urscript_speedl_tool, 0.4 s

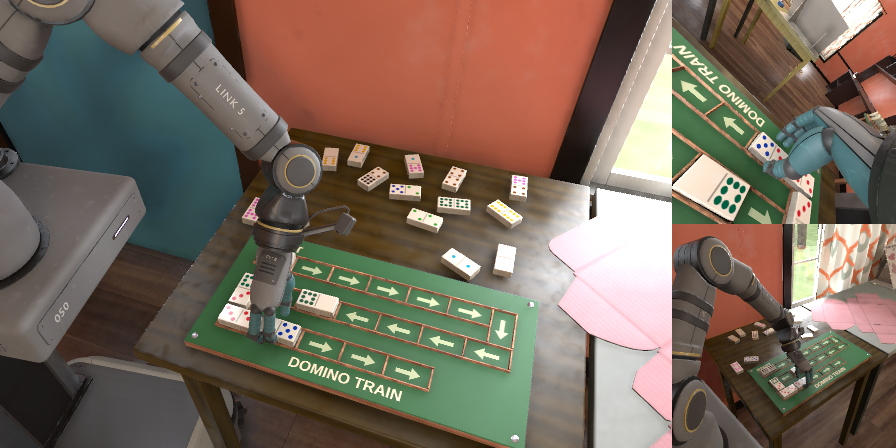R -89 596 403, 0 100 0, -38 0 -93, 32, tips 13 16 105, 17 60 106, 3 60 105. Base. Camera 637, -1 71 70, 100 2 0

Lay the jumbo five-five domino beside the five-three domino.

speedl(in_tool([-0.065, -0.170, -0.039, 0.00, 0.01, 0.39]), a=5)
rq_move(127)
set_thumb([0.000, 0.006, -0.002])
set_index([0.000, -0.004, 0.000])
set_middle([0.000, -0.003, 0.000])
set_base([0.000, 0.000, 0.000])
